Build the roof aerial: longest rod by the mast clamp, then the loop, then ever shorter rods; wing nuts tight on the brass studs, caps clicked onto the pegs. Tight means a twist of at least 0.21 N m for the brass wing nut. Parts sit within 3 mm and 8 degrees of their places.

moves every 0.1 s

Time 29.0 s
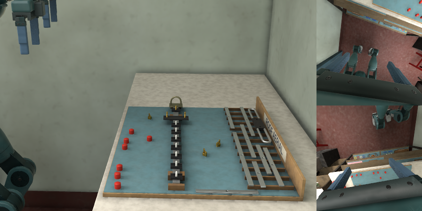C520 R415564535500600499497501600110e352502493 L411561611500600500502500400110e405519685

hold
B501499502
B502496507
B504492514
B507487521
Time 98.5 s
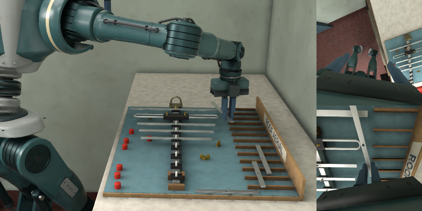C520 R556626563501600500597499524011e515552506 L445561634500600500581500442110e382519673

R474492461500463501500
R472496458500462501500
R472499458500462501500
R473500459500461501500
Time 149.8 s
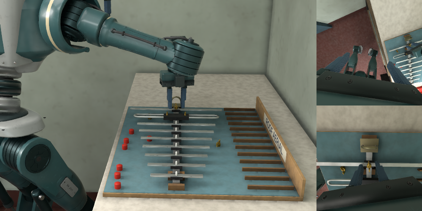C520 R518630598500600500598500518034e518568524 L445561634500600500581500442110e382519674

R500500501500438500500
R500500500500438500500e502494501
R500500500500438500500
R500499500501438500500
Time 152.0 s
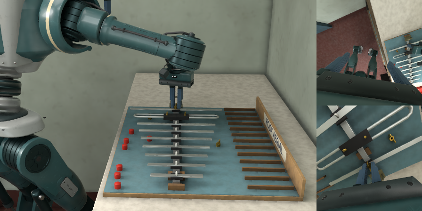C520 R518630598500600500409500542012e519565524 L445561634500600500581500442110e382519673

R500500500500556500500
R500500500500561500500e500501501
R500500500500562500500
R500500500500562500500
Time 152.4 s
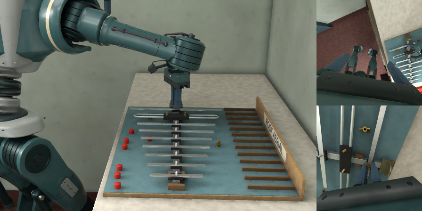C520 R518630598500600500463500593011e519565524 L445561634500600500581500442110e382519673

R500500500500561500500
R501500500500561500500
R501500500500562500500
R501500500500562500500e500500500
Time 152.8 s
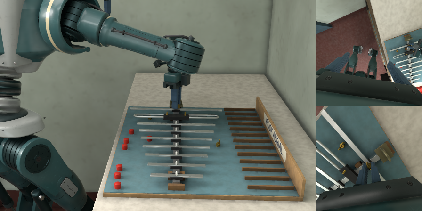C520 R518630598500600500548500588011e519567524 L445561634500600500581500442110e382519673

R500500500500562500500
R500500500500562500500
R500500500500562500500
R500500500500562500500
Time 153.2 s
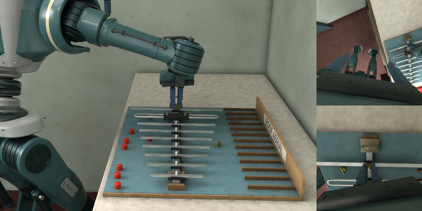C520 R518630598499600500600501508011e519567524 L445561634500600500581500442110e382519673

R500501500500562500500
R500501500500562500500
R500501500500562500500
R500501500500561500500
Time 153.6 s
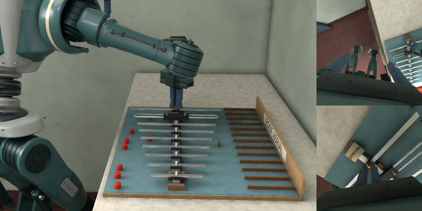C520 R518630598500600500577500436011e518569524 L445561634500600500581500442110e382519673

R500501499500561500500e500500501
R500501499500562500500
R500501500500562501500
R500501500499562501500
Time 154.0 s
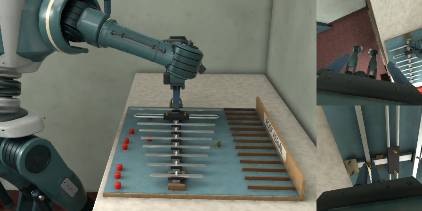C520 R518630598500600501499501400011e518570523 L445561634500600500581500442110e382519673

R500501500499562501500
R500501500500562500500
R500501500500560500500
R500501500500553500500
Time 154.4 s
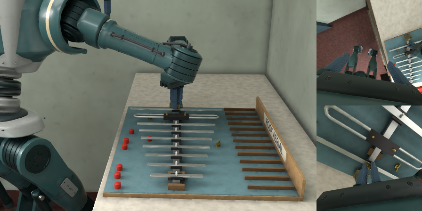C520 R518630598500600500417500444011e517572523 L445561634500600500581500442110e382519673

R500501500500543500500
R500501500500525500500
R500501500500510500500
hold
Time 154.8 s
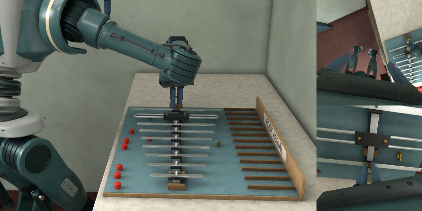C520 R518630598500600500404501473011e517573523 L445561634500600500581500442110e382519673

hold
R500501500500485500523
R500501500500469500500
R500501500500455500500
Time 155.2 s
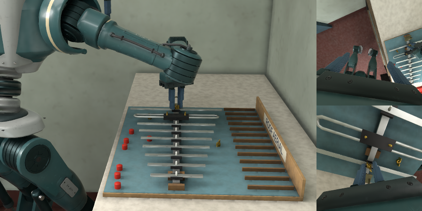C520 R518630598500600500415500447025e517573523 L445561634500600500581500442110e382519673

R501499500500448500500
R500499500500444500500
R500500500500443500500
R500500500500443500500
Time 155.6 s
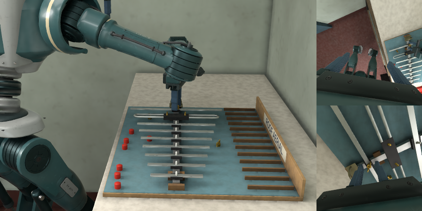C520 R518630598500600500469500405034e517571523 L445561634500600500581500442110e382519673

R500500500500443500500
R500500500500444500500
R500500500501444500500e502493500
R501500500501443500500
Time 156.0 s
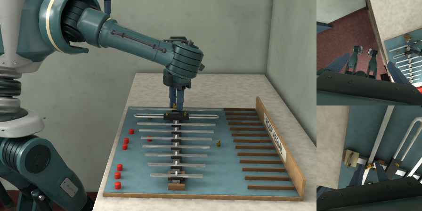C520 R518630598500600500556500417034e518570524 L445561634500600500581500442110e382519673

R501499500500443500500
R500500500500444500500
R499500500500444500500
R500500500500443500500
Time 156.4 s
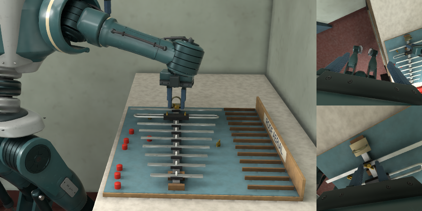C520 R518630598500600500599500483034e518568524 L445561634500600500581500442110e382519673

R500500501501443500500
R500500501501444500500
R500500500500445500500
R500500500500451500500
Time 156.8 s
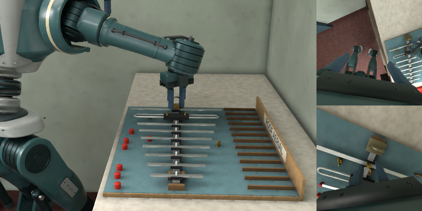C520 R518630598500600500581500558034e519567524 L445561634500600500581500442110e382519673

R500500500500461500466
R500500500500477500500
hold
hold
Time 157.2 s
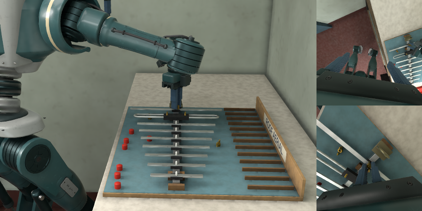C520 R518630598500600500562501579012e519567524 L445561634500600500581500442110e382519673

hold
hold
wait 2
R501500500500514500500
R501500500500530500500
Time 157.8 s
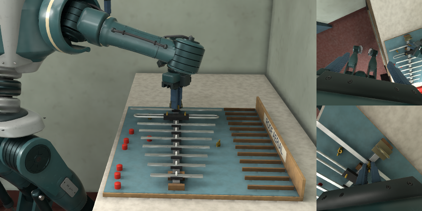C520 R518630598500600500563501578012e519567524 L445561634500600500581500442110e382519673

R501500500500545499500
R501500500500552499500
R501500500500556500500e500499500
R501500500500557500500
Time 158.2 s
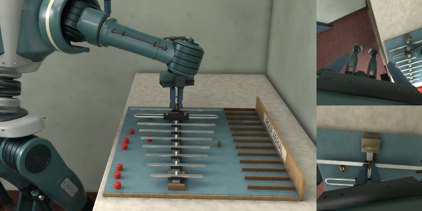C520 R518630598500600500599501514012e519568524 L445561634500600500581500442110e382519673

R501500500500557500500
R501500500500557500500
R500500500500557500500
R500500500500557499500
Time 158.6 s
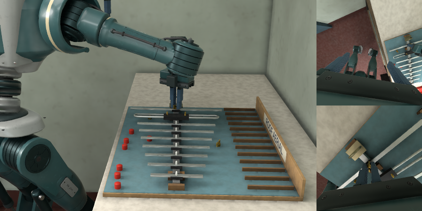C520 R518630598499600500578501437012e518569524 L445561634500600500581500442110e382519673

R500500500500557500500
R500500500500557500500
R500500499500557500500
R500500500500557500500
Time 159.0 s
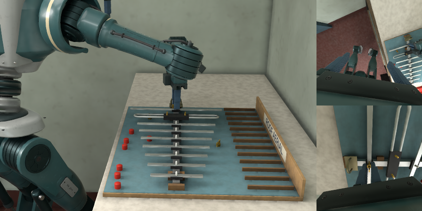C520 R518630598500600501508501400012e518570523 L445561634500600500581500442110e382519673

R500500500500557501500
R500500500500556501500e500501501
R500500500499556500500
R500500500499556500500
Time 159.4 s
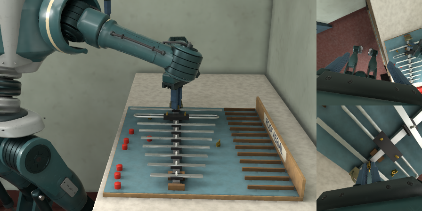C520 R518630598500600500433500425012e517571523 L445561634500600500581500442110e382519673

R500500500500549500500
R500500500500539500500
R500500500500523500500
hold
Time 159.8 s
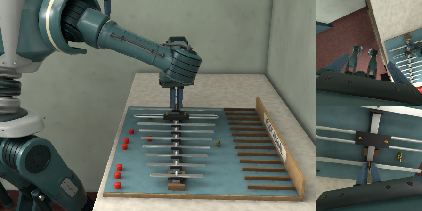C520 R518630598500600500404500472012e517573523 L445561634500600500581500442110e382519673

hold
R500500500500500500500
R500500500500498500522
R500500500500484500500
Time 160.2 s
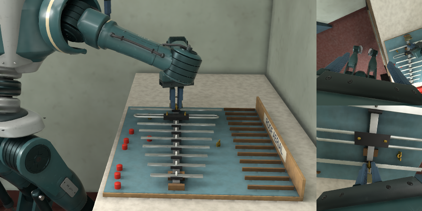C520 R518630598501600500404500473013e517573523 L445561634500600500581500442110e382519673

R501500500500468500500
R501500500500453500500
R500500500500444500500
R500500500500439500500
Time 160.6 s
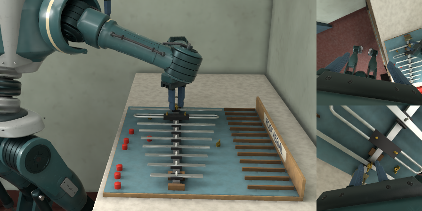C520 R518630598500600500437500423034e517572524 L445561634500600500581500442110e382519673

R500500500500438500500
R500500500500438500500
R500500500500439500500
R500500500500439500500
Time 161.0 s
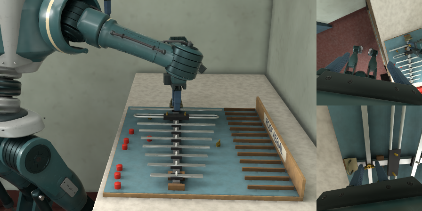C520 R518630598500600500520500402034e518570524 L445561634500600500581500442110e382519673

R500500500500438500500
R500500500500438500500
R500500500500438500500
R500500500500438500500
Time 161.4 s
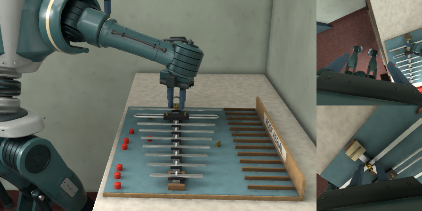C520 R518631598500600500588500453034e518569524 L445561634500600500581500442110e382519673

R500500500501439500500e502493500
R500500500500439500500
R500500500500438500500
R500500500500438500500
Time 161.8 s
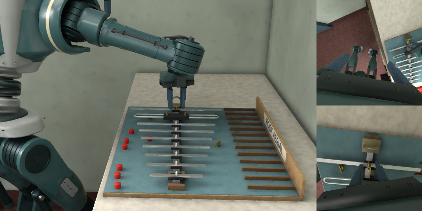C520 R518630598500600500596500528034e519567524 L445561634500600500581500442110e382519673

R500500500500438500500
R500500500500438500500
R500500500500438500500
R500500500500439500500
